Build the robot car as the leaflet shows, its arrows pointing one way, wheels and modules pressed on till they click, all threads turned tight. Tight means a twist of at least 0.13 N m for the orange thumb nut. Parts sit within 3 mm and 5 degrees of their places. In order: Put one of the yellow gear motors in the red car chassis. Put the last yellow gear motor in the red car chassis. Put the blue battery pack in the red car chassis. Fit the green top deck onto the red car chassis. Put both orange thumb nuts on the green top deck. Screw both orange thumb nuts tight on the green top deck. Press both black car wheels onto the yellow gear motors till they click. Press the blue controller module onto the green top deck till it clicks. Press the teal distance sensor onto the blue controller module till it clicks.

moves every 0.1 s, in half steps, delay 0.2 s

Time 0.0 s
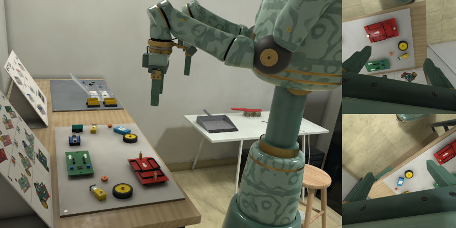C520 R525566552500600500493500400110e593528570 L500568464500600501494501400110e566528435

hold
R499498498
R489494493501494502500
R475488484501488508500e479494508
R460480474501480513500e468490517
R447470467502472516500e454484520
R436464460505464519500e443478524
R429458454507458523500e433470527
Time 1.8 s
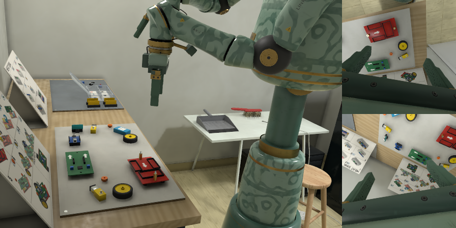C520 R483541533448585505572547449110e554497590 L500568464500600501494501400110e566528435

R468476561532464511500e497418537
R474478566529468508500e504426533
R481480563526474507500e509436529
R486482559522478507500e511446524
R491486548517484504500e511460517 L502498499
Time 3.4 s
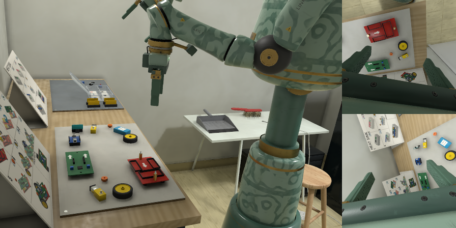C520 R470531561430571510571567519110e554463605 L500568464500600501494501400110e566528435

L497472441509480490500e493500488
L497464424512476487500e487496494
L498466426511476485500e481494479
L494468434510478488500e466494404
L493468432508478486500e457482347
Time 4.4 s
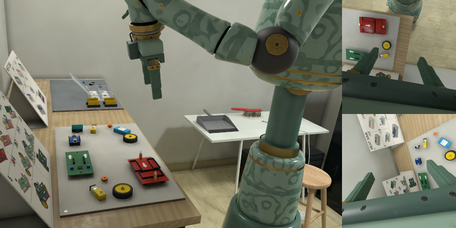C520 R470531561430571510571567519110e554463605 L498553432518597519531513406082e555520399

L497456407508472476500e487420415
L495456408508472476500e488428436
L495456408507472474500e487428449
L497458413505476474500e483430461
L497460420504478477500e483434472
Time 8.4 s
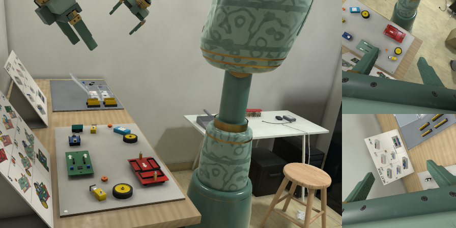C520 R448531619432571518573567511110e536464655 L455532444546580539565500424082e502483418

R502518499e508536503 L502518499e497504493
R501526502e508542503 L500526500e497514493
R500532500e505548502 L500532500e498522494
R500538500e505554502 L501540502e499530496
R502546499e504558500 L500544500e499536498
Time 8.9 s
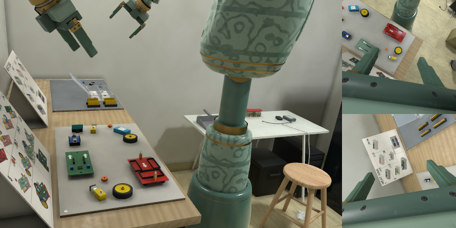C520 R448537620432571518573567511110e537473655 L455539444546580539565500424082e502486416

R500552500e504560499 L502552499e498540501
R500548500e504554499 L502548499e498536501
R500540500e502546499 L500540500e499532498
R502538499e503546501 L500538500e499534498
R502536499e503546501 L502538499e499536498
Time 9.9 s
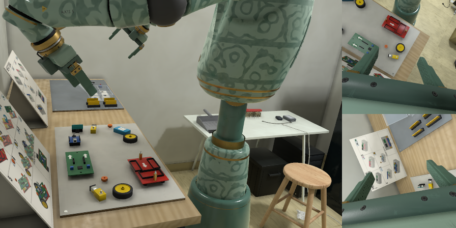C520 R448559619432571518573567511110e539497655 L455561444546580539565500424082e501504416

R502538499e503544501 L503538501e499538498
R502540499e500544500 L502538499e499536498
R500538500e501544502 L500538500e499536498
R500538500e501546502 L500538500e499538496
R500540500e503548501 L502542499e499540496
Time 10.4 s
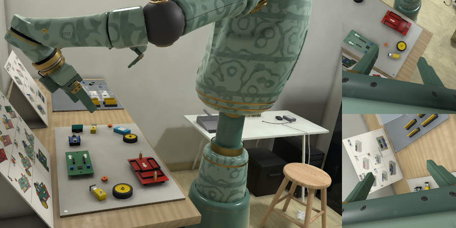C520 R448571619432571518573567511110e539512655 L455573444545580539565500424082e501516415

R500540500e503548501 L502540499e499538498
R500538500e501544502 L500538500e497536499
R502538499e501544502 L500538500e499536496
R500540500e501546502 L500540500e499538496
R500540500e501546502 L500538500e499538496
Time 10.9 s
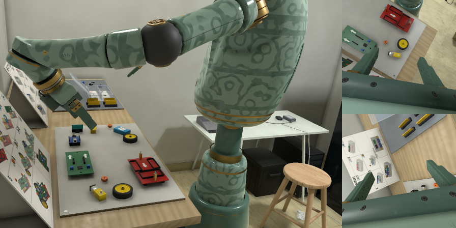C520 R448582619432571518573567511110e539525656 L455584444546580539565500424082e501526414

R502540499e501546502 L502538499e499540496
R502540499e501546502 L502540499e499540496
R500540500500498500500e501546502 L502540499e499538496
R500538500e501546502 L500538500e499536496
R500540500e501548502 L501540502e497538497
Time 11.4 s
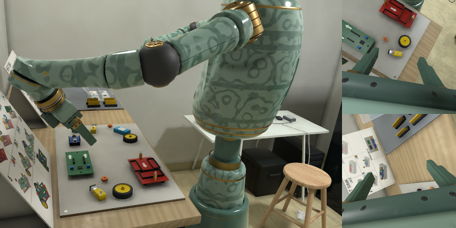C520 R448592619432571518573567511110e539535656 L455594444546580539565500424082e501535414

R502538499e501546502 L501538502e499536496
R502536499e499544503 L500536500e499536496
R500538500e499548503 L502538499e499538496
R500540500e501550502 L502540499e498538494
R500536500e501548502 L500538500e498536494
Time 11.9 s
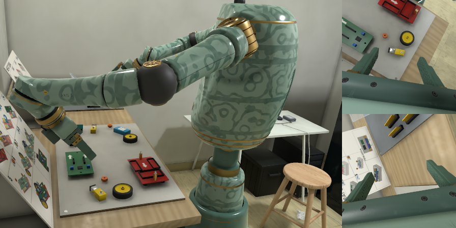C520 R448603619432571517573567511110e540547657 L455605444546580539565500424082e500545412

R502532499e499546503 L500532500e498534494
R502524499e500542504 L502524499e499530492
R500516500e501532502 L502516499e500520494
R500508500e502522499 L502510499
hold
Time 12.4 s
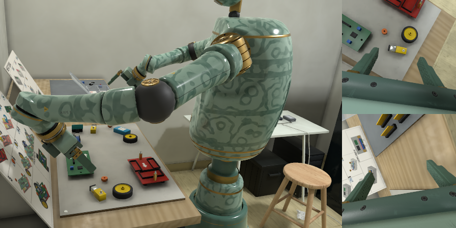C520 R448612619432571517573567511110e540560657 L455613444546580539565500424082e500554411

hold
hold
hold
hold
L501516502
L501534504
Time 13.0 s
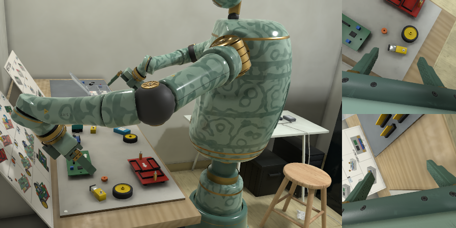C520 R448612619432571518573567511110e540563657 L455614444546580539565500424082e500556410

L501552504
L501562504
L501554504
L503538503500502500500
L503518501
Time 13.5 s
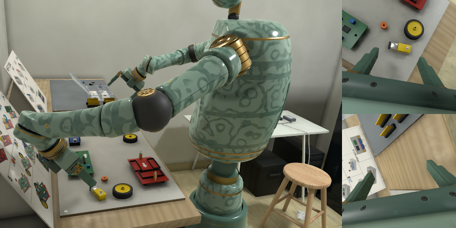C520 R448612619432571518573567511110e540563657 L455626445546580539565500424082e499560413

L500506500
hold
hold
L510512505
L518526508501498502500
L521534511
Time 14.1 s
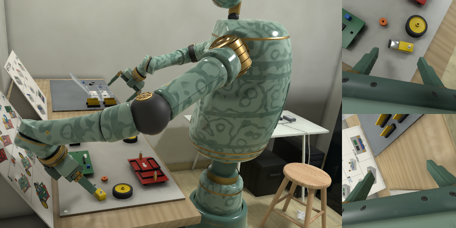C520 R448612619432571518573567511110e540563657 L455630445546580539565500424082e498563415

L520534514
L519532516
L516524513
L509512507
L504504500
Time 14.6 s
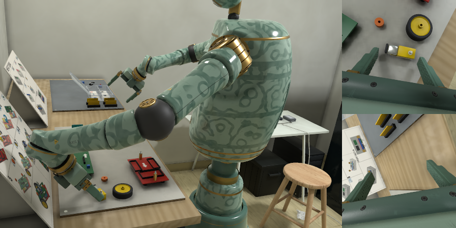C520 R448612619432571518573567511110e540563657 L460638449545580539565500424082e501566414

hold
L500500500500500500460
L500500500500500500460
L502500499500500500460
L502498499500500500490
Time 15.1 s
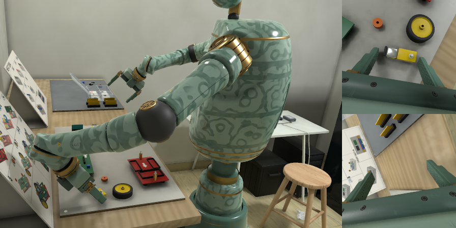C520 R448612619432571518573567511110e540563657 L461640450545580539565500424076e502567414

L500498500500500500490
L500500500500500500490
hold
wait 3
L500478500
L501454502500502500500
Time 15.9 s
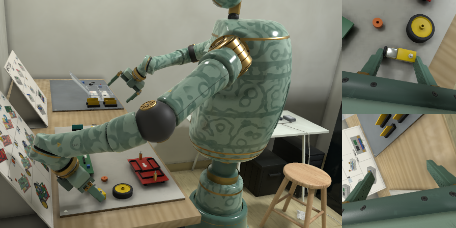C520 R448612619432571518573567511110e540563657 L461640450545580539565500424063e502567414

L503430503503506501500
L505422509508514505500
L513444518522538513500
L520474529535560519500
L522494535541568523500
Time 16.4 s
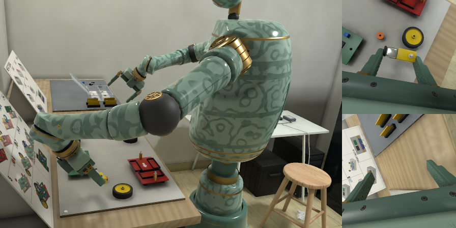C520 R448612619432571518573567511110e540563657 L462625451546580539558506419063e503561410

L522500535543570524500
L522502535543570524500
L522502535545568522500
L522502536547568523500
L524500536547566523500
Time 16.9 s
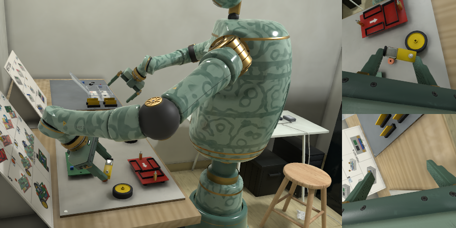C520 R448612619432571518573567511110e540563657 L468624460553576537495547412063e503564411

L524500534547564523500
L522500535549564522500
L522500535552566523500
L522500535553564522500
L524502536553562522500
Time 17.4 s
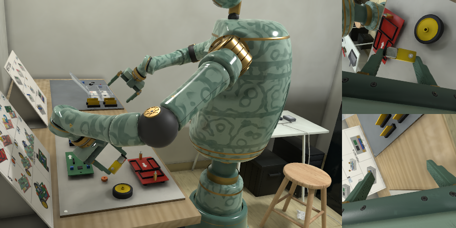C520 R448612619432571518573567511110e540563657 L474624469560571536440570461063e503571414

L524502534553560521500
L522500535555562520500e504538526
L522500535557562521500
L522502535557558521500e502526523
L522502535557556521500e497514516
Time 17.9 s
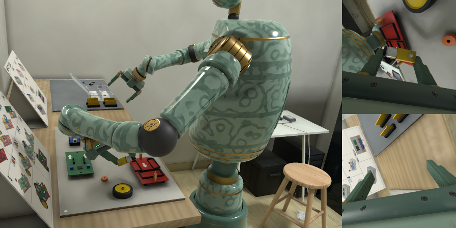C520 R448612619432571517573567511110e540563657 L480625479567566534426556537063e504579420

L524502534559556520500e496514519
L521504533556552519500e496514519
L516512524544538513500e498514518
L510518515527524509500
L505512507513512506500
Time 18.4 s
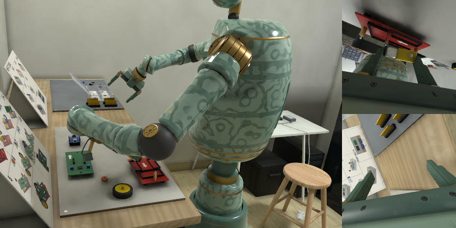C520 R448612619432571518573567511110e540563657 L486626488572561533455506589063e504585426

hold
L502500499500500500500
L502500499
hold
L500504500501500497500
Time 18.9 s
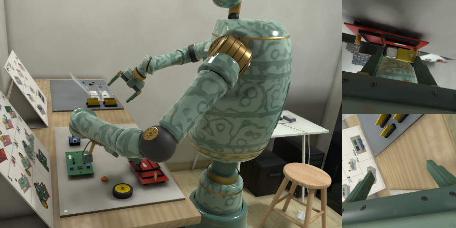C520 R448612619432571518573567511110e540563657 L486628489573560532459500591063e504587428

L502508499
L502508499
L502508499501500497500
L502510499
L502510499
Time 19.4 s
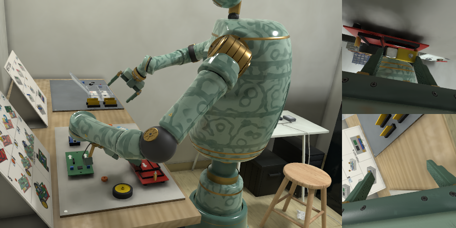C520 R448612619432571517573567511110e540563657 L486630489574559533459500591063e504588428

L502510499
L500510500
L500510500
L502510499
hold
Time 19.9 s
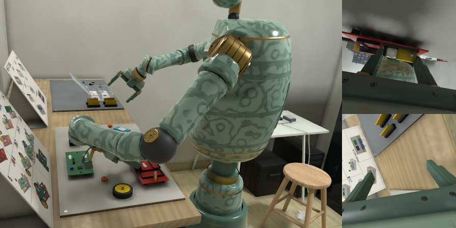C520 R448612619432571518573567511110e540563657 L486633489574558533460500591063e505589430

L502500499
hold
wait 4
L502500499500500500515
hold
L503498501
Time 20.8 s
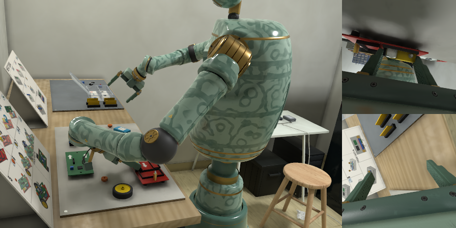C520 R448612619432571517573567511110e540563657 L486633489574558533459500591063e505589430

hold
hold
hold
L500482500
L500462500499500503500
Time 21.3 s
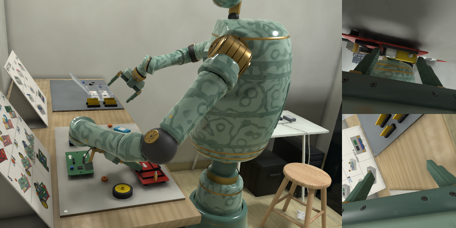C520 R448612619432571517573567511110e540563657 L487633489574558533459500591078e505589430

L497450499489500521500
L497450499480500544500
L497458499473500559500
L497470499470500567500e512486476
L496476500469500570500e508492486
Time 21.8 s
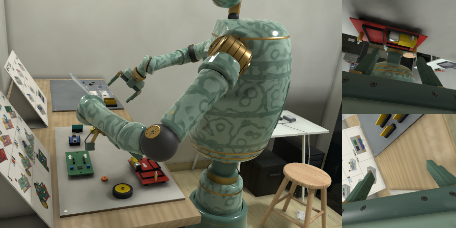C520 R448612619432571518573567511110e540563657 L486622489554581523459501591078e506583422

L496476500470500567500
L496478500478502553500
L497484499484502538500
L499492498491500521500
L500498500
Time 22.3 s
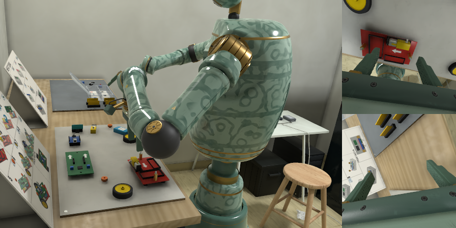C520 R448612619432571518573567511110e540562657 L485617488506600503459500591078e505581420

hold
hold
hold
B500499506
B499496516
B498493528
